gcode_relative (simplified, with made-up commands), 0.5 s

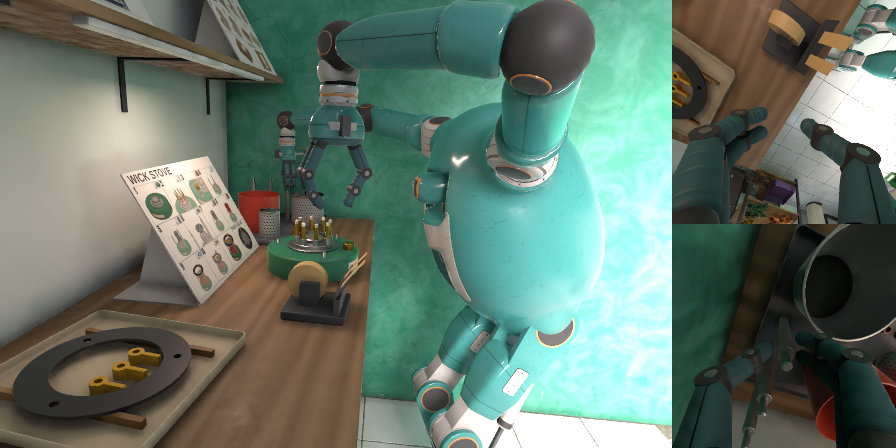R 511 -616 134, -2 2 -100, -28 96 2, 23, tips 0 -21 145, 12 20 146, -12 20 147. L 402 287 257, 1 0 -100, -96 -27 -1, 35, tips 0 27 145, 12 -25 146, -12 -25 147. Base. Camera 452 980 386, -8 -97 -24, -100 7 4

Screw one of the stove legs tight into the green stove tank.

T1 G91 G1 X0.0 Y0.0 Z0.0 A0.0 B0.0 C0.0 S6.8
T1 M100 (thumb) 0.0 5.2 0.0
T1 M100 (index) 0.0 -5.4 0.0
T1 M100 (middle) 0.0 -6.1 0.0
T2 G91 G1 X0.0 Y0.0 Z0.0 A0.0 B0.0 C0.0 S35.1
